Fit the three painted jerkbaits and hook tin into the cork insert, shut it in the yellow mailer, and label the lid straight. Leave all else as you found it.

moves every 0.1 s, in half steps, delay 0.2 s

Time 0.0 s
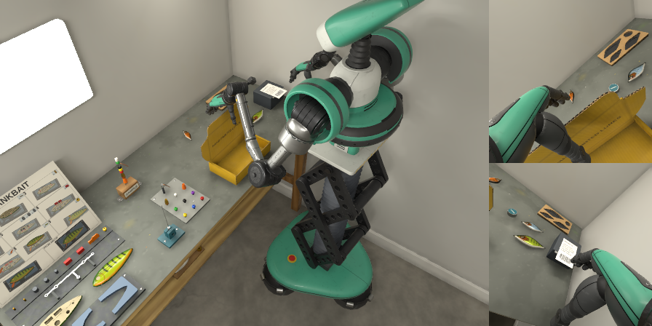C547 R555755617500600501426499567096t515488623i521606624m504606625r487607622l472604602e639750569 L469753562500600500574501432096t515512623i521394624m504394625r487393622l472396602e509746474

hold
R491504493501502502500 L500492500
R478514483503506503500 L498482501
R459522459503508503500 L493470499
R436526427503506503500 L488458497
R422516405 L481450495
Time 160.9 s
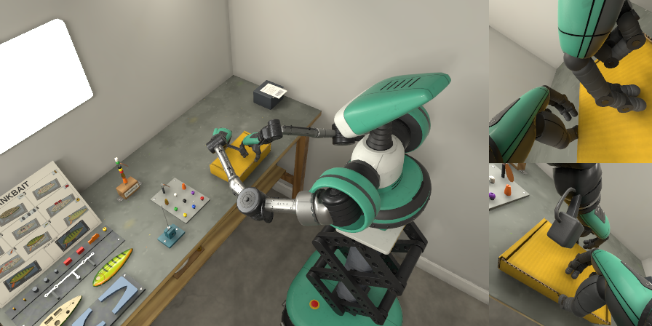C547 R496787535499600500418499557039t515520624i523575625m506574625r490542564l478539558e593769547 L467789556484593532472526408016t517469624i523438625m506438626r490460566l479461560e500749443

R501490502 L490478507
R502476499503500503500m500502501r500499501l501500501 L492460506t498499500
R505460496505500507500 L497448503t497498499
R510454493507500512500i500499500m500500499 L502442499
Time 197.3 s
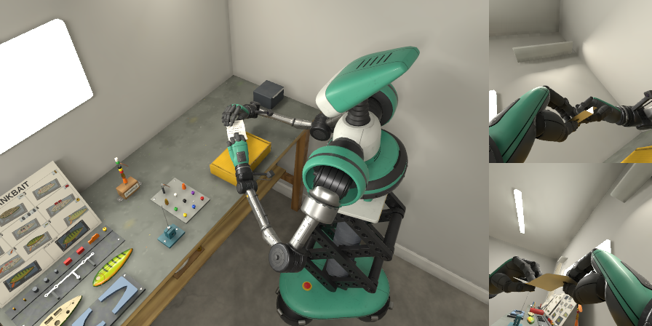C547 R476759555458516411474404495000t515543624i521554626m504552625r488549622l472550609e575777567 L483762536476524594504597476000t515458624i524447625m506447625r490460562l479461556e526775408

Rt498510497i500493498m500498499 Ll500500498
Rt499503499i500498499m500499500r500499500
Rt500499500i500501500m500501500r501500500 Lr500499498l500499498
Rt500499500i499502500r500501500l500502500
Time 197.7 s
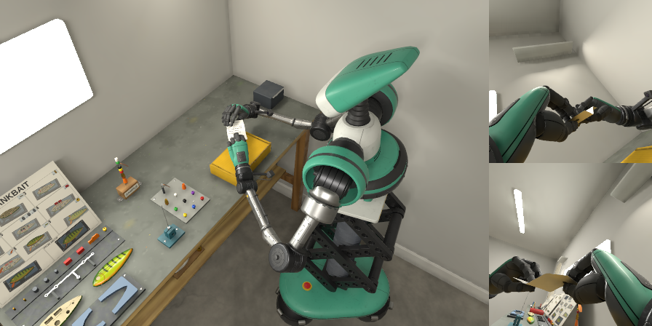C547 R476759555458516411474404495000t515542624i521554626m504552625r488549621l472550609e575777567 L483762536476524594504597476000t515458624i524448625m505447625r490460559l479460553e526775408

Rt500498500i500502500m500502500r500502500l500503500
Rt500498500i500503500m500503500r500503500l500504500 Lr500499499l500499499
Rt500494500i500506500m500506500r500508500l499507500
Rt500487499i500509499m500511500r500512500l500515500
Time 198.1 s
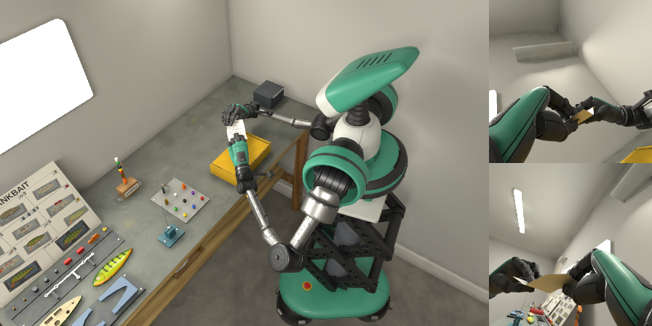C547 R476759555458516411474404495000t515540624i520556626m504553625r488550622l472551609e575777567 L483762536476524594504597476000t515458624i524448625m505448625r490459557l478459552e526775408

Rt500486499l500512500 Lr499498499
Rt500488499r500509500l500509500
Rt500492500l501503500
hold
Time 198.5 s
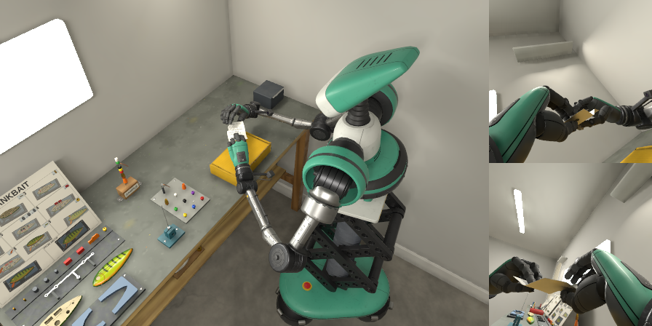C547 R476759555458516411474404495019t515530624i521564625m504563625r488561622l472564609e575777567 L483762536476524594504597476000t515458624i524448625m505448625r490458556l478458551e526775408

Rt500498500
Rt500501500
Rt500502500
Rt500503501
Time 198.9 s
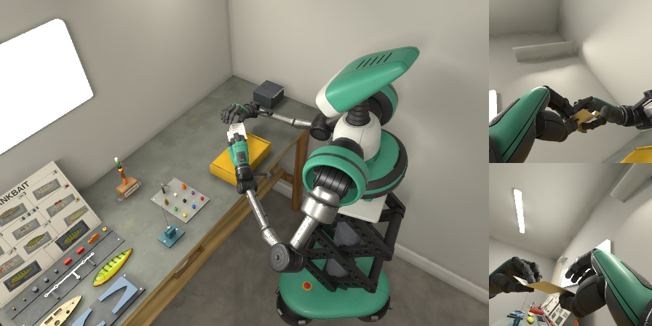C547 R476759555458516411474404495028t515522623i521566625m504565625r488566622l473567609e575777567 L483762536476524594504597476000t515458624i524448625m505448625r490457556l478458551e526775408

Rt500504501
Rt500504501
hold
Rt500503500
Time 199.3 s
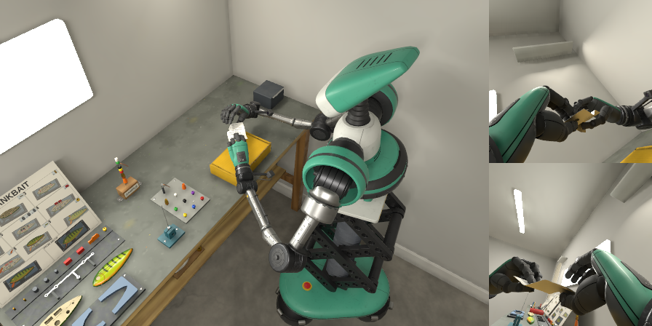C547 R476759555458516411474404495025t515526624i521566625m504565625r488566622l473567609e575777567 L483762536476524594504597476000t515458624i524448625m505448625r490457556l478458551e526775408

hold
R499500503
R495500519
R492498538
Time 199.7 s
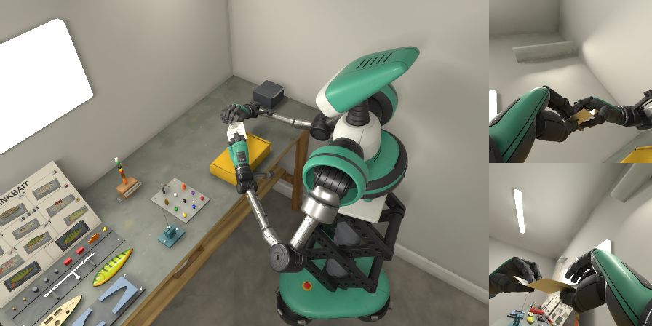C547 R476759555458516411474404495021t515529625i521566625m504565625r488566622l473567609e575777567 L483762536476524594504597476000t515458624i524448625m505448625r490457556l478458551e526775408

R489496546505502496500
R488494544510502493500t499500500 Lt501483493m500510494
R492488532517504488500t500499500e503480538 L500498500
R494482518524506485500
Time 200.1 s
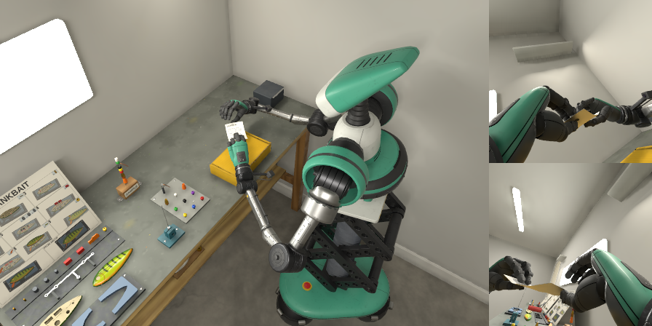C547 R474759563458518411472404494021t515529625i521566625m504565625r488566622l473567609e572773570 L483762536476524594504597476000t515458624i524448625m505448625r490457556l478458551e526775408

R498480512529506481500
R498478510529506481500
R497482508529508481500
R496484506529508481500
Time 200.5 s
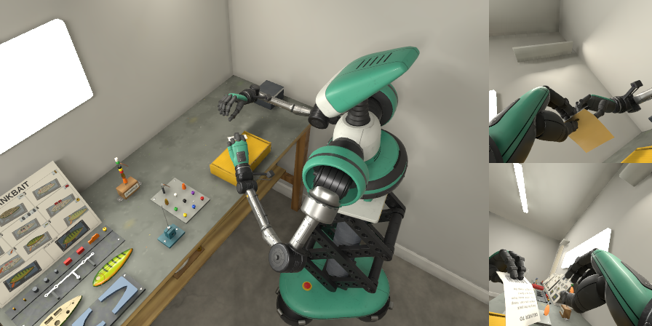C547 R473756567458539418460411478022t515528625i521566625m504565625r488566622l473567609e574770578 L483762536476524594504597476000t515458624i524448625m506448625r490457556l478458551e526775408

R497486499533506480500
R497490488536506478500
R497492482538508477500
R497494482537510475500
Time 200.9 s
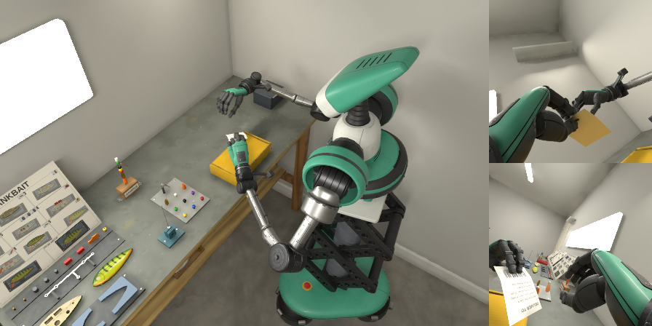C547 R472754568462563432446425461022t515528625i521566625m504565625r488566622l473567609e577765585 L483762536476524594504597476000t515458624i524448625m506448625r490457556l478458551e526775408

R497494482537510475500
R496494480539508475500
R495494478539508475500
R495496478538508477500
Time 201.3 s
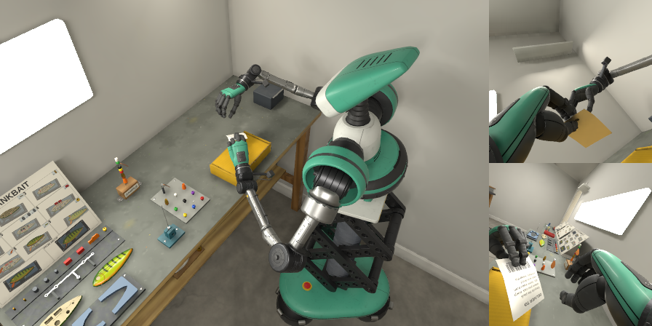C547 R472754565472585455432450447022t515528625i521566625m504565625r488566622l473567609e577758591 L483762536476524594504597476000t515458624i524448625m506448625r490457556l478458551e526775408

R494496481538508477500
R494496481537508475500
R495496483533506480500e464452498
R496496486526504485500
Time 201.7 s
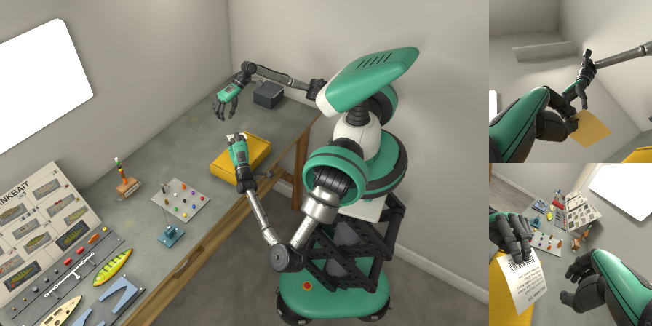C547 R471754561487598482422479441022t515528625i521566625m504565625r488566622l473567609e571748594 L483762536476524594504597476000t515458624i524448625m506448625r490457556l478458551e526775408

R499498494516504491500
hold
hold
hold
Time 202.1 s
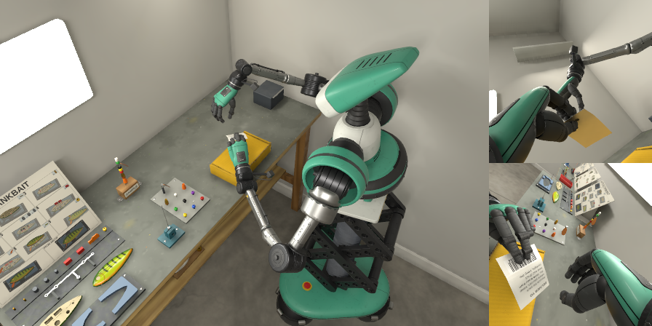C547 R471754560497600498418497443022t515528625i521566625m504565625r488566622l473567609e565741593 L483762536476524594504597476000t515458624i524448625m506448625r490457556l478458551e526775408

hold
Le484486494
Le471474488
Le467470488
Le467468490
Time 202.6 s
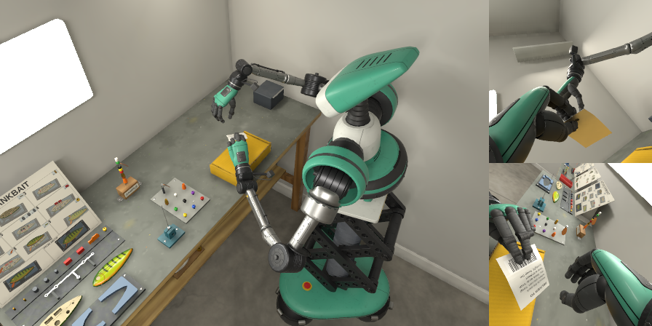C547 R471754560497600498418497442022t515528625i521566625m504565625r488566622l473567609e565741593 L483762536476524594504597476000t515458624i524448625m506448625r490457556l478458551e524774407

Le466466491
R500498500 Le465462493
Le463460494
Rt500503500i500498501m500497501r500497500l500497500 L500500500500498500500e471468497
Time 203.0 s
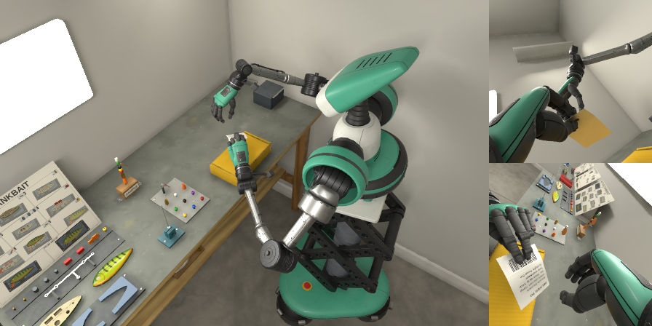C547 R471754560497600498418497442022t515528625i521566625m504565625r488566622l473567609e565741593 L483762536476524594504597476000t515458624i524448625m506448625r490457556l478458551e517767405

Rt500504499i501500500m499500500 L503504501497490497500e499498498
Rt500501500m499500500r500499500l500500501 L506504504494484496500
Rt500502500i500498500m500499500r500499500l500499500 L511504506494480496500
R501504497t501508498i499495499m501497499 L509504507494480496500
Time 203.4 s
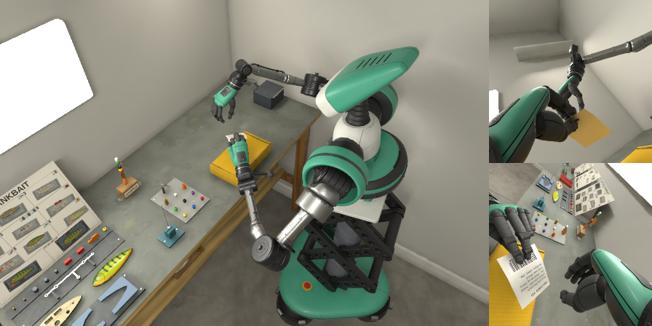C547 R471754560497600498418497442019t515530624i521565626m504564626r488564622l473565609e565741593 L483762536473525593506597475000t515458624i524448625m506448625r490457556l478458551e513762404

R502514495t499500500i499500500m501500500l500499500 L507506506494480496500
R501524491t500499500i500499500m500499500 L507506506494480496500e560552518
R501530491 L509504505492478497500e560548522
R500530489 L508504503493478499500e553540523
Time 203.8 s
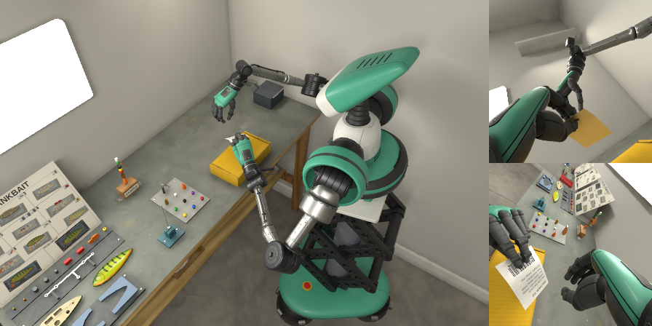C547 R471755559497600498418497442012t516535623i521562625m504562625r488563622l473565609e565741593 L484764538462530587513595472000t515458624i524448625m506448625r490457556l478458551e523772406

R502532490 L507504506495480498500
R502532488 L507506506494480496500e532524523
R502532488 L507506506492478497500e523518523
R502532488 L507506506492478497500e514514522
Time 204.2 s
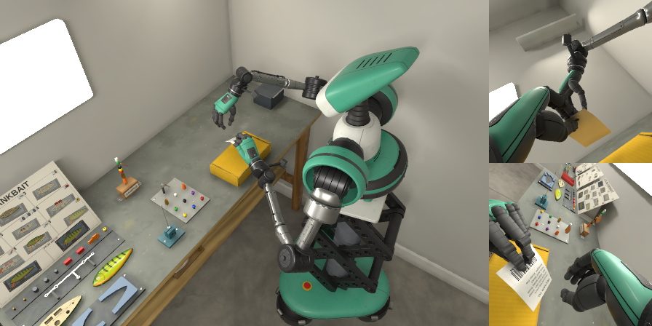C547 R471762557497600498418497442016t515532624i521562625m504562625r488563622l472565609e566745592 L486765538450535579520594471000t515458624i524448625m506448625r490457556l478458551e533781411

R502532488 L508506508492480497500
R501532491 L507506506492480497500
R501528491 L507504506494480496500
R501524493 L508504508494480496500
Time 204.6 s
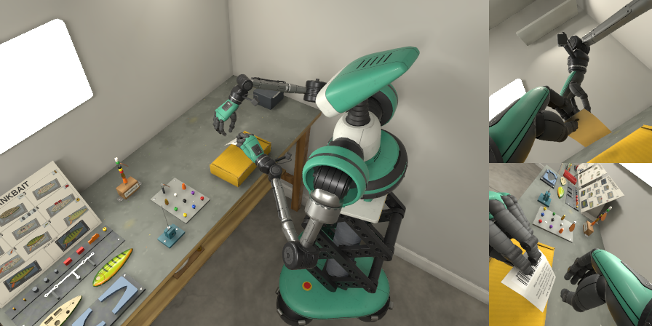C547 R471768555497600498418497442016t515532624i521562625m504562625r488563622l472565609e567748591 L486766539441540569526591469000t515458624i524448625m506448625r490457556l478458551e537784416

L507506506494480496500
L507506506494480496500
L505506507494480496500
L505504507494482496500
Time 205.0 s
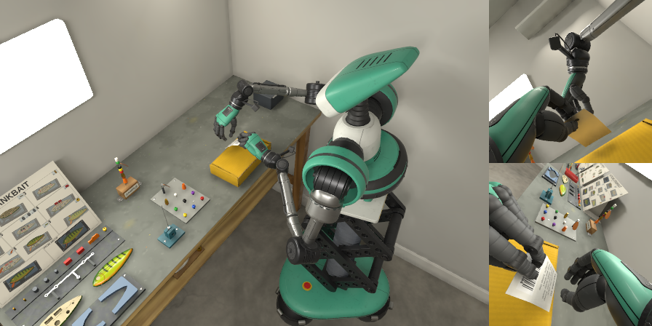C547 R471774553497600498418497442016t515532624i521562625m504562625r488563622l472565609e568750591 L488768540432546557535589469000t515458624i524448625m506448625r490457556l478458551e541787422

R500500500
hold
hold
L502510495
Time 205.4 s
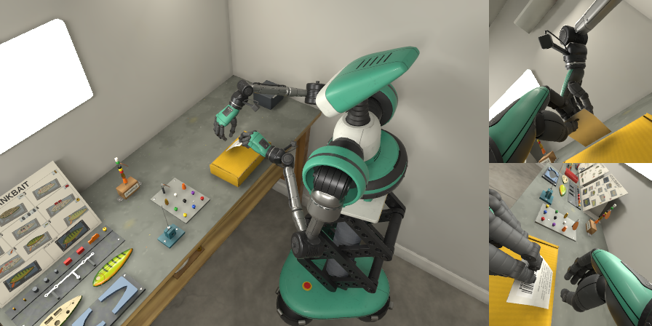C547 R471774553497600498418497442016t515532624i521562625m504562625r488563622l472565609e568750591 L488769541427550546540587471000t515458624i524448625m506448625r490457556l478458551e545789429

L507520491
L509524490
L511522489
L511522489
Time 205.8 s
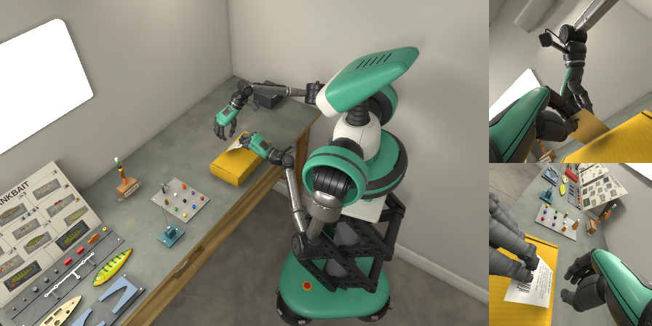C547 R471774553497600498418497442016t515532624i521562625m504562625r488563622l472565609e568750591 L489772540427550546540587471000t515458624i524448625m506448625r490457556l478458551e546789427

L513522490
L514522492t502484494m499511494
L514522492
L512522493
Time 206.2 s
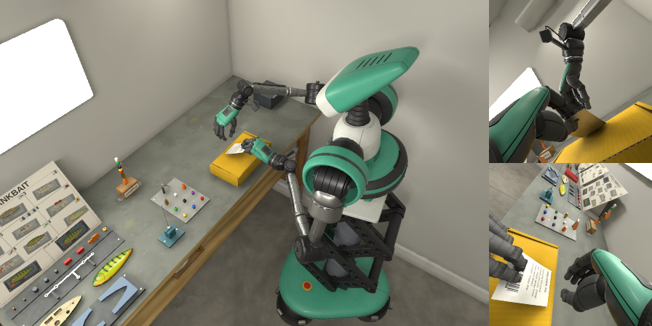C547 R471774553497600498418497442016t515532624i521562625m504562625r488563622l472565609e568750591 L491776538427550547540587471000t515458624i524448625m506448625r490457556l478458551e548789424

L510520493
L507512495
hold
L500500500
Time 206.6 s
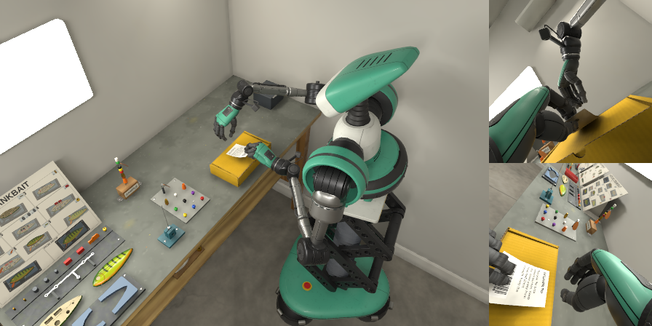C547 R471774553497600498418497442016t515532624i521562625m504562625r488563622l472565609e568750591 L494781536427550546540587471000t515459624i524448625m508448625r490457556l478458551e549789421

hold
R503502497
R512510488501500497500
R524520479502500495500
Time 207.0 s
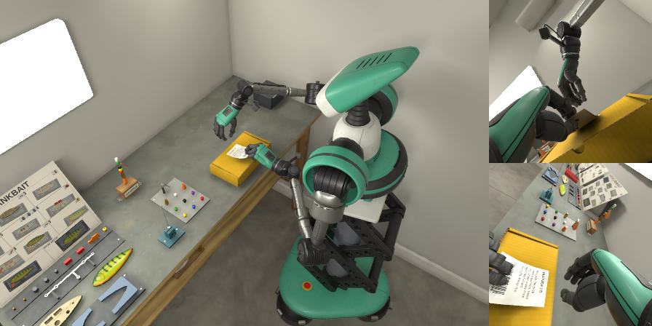C547 R471774553497600498418497442016t515532624i521562625m504562625r488563622l472565609e568750591 L494782536427550546540587471000t515459624i524448625m508448625r490457556l478458551e549789421

R530526474504498494500
R531528476505500496500
R523528482503500497500
R513528490
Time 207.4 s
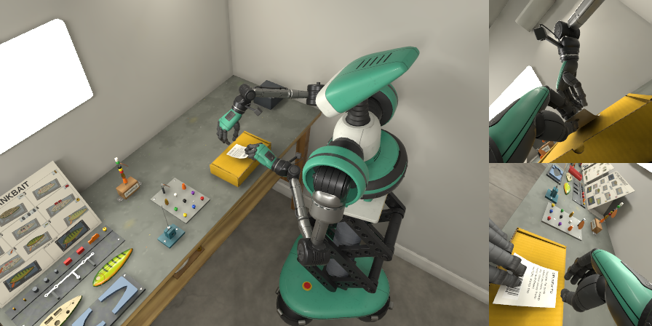C547 R475778550500600500419500442016t515532624i521562625m504562625r488563622l472565609e570752591 L494782536427550546540587471000t515459624i524448625m508448625r490457556l478458551e549789421

R505522496
R502518499
R500510500
hold
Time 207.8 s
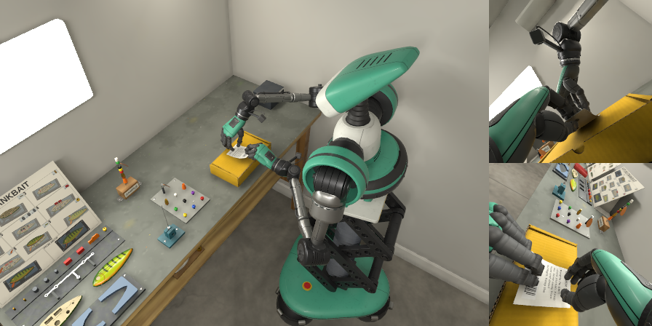C547 R479783547501600501419502442016t515532624i521562625m504562625r488563622l472565609e572755591 L494782536427550546540587471000t515459624i524448625m508448625r490457556l478458551e549789421

hold
hold
R500500500
R500504500
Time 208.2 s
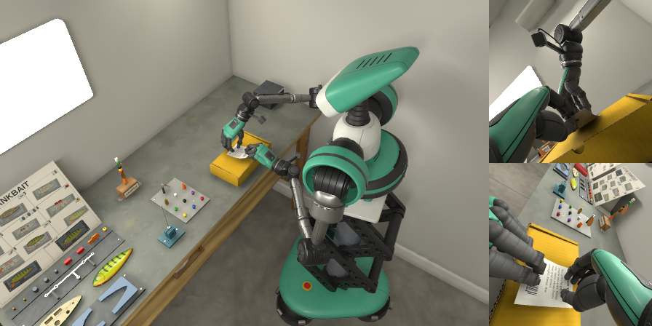C547 R479785547501600501419502442016t515532624i521562625m504562625r488563622l472565609e573755591 L494782536427550546540587471000t515459624i524448625m508448625r490457556l478458551e549789421

R500508500
R500508500
R500508500
R500510500 Lt502483493i498508496
